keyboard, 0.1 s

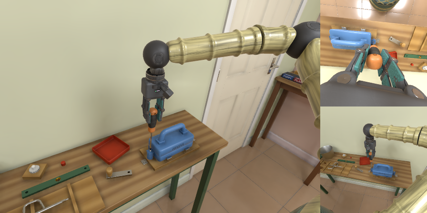R 0 409 584, -1 100 0, -92 -1 -39, 33. Base. Camera 1514, 4 53 84, 100 -7 0

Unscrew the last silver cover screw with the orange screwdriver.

> q11 x33
